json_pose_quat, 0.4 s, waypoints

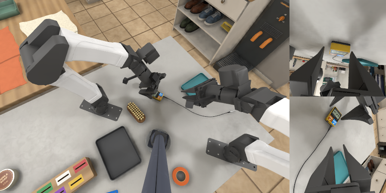R 199 -44 113, 32 61 -73, 56 50 66, 24. L 210 90 24, -9 -66 -75, 99 -14 0, 58. Camera -101 21 624, 42 15 -90, 34 -94 0
{"right": {"position": [0.199, -0.044, 0.113], "rotation": [0.041, 0.339, 0.865, 0.368], "gripper": 0.024}, "left": {"position": [0.210, 0.090, 0.024], "rotation": [0.231, 0.705, 0.614, -0.268], "gripper": 0.058}}

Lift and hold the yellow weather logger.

{"right": {"rotation": [0.041, 0.339, 0.864, 0.369]}, "left": {"position": [0.210, 0.093, 0.020], "rotation": [0.222, 0.709, 0.620, -0.254]}}
